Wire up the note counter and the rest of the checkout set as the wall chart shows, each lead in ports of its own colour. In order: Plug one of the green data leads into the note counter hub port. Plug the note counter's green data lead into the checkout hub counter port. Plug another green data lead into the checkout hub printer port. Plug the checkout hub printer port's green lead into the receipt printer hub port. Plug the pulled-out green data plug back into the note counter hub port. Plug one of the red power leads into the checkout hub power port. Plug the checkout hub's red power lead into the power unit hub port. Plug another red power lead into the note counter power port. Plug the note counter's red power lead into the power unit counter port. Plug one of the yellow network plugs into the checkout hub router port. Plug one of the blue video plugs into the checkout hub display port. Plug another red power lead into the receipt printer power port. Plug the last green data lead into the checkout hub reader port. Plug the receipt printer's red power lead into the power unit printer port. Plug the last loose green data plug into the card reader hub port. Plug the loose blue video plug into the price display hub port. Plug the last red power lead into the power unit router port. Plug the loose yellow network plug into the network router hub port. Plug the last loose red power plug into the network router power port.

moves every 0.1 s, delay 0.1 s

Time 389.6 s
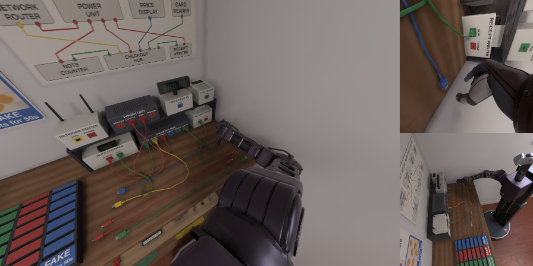C545 R537640393560571538446500584020t512516604i513562605m505537563r492534555l482533550e566600305 E448545

hold
hold
R501509500500499500500
R502520501
R501526501500498500500
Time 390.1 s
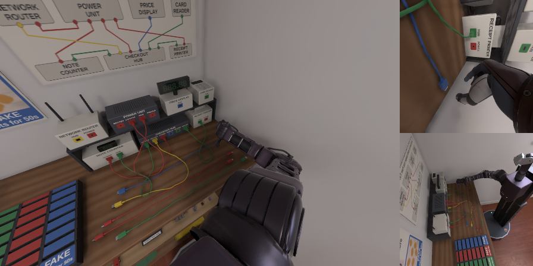C545 R538643393559571538446500584020t512516604i513562605m505537563r492534555l482533550e565601305 E448545

R501526501
R500521500
R500515499501499500500
R499508499
hold
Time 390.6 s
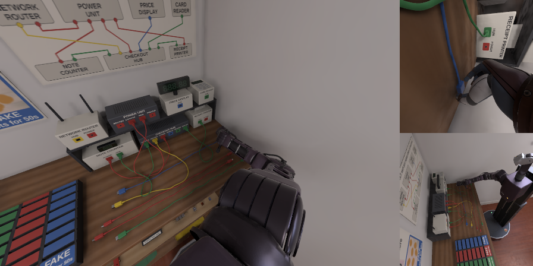C545 R538654394559571540444500583020t512516604i513562605m505537563r492534555l482533550e562605303 E448545

hold
Rt501504500i500495500
hold
hold
Rt500504500i500494500
hold
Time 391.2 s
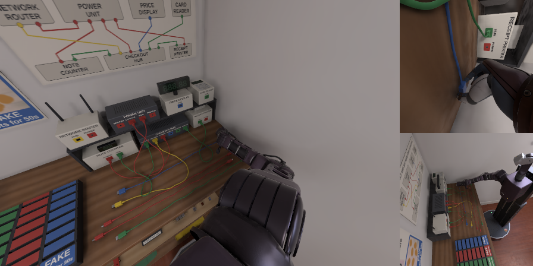C545 R538654394559571540444500583015t512519604i512558605m505537563r492534555l482533550e562606303 E448545

Rt501503500i501494500
Rt501503501i501493500
Rt501503500i501493499
Rt500504500i501493499
Rt501505499i501492498m500500499
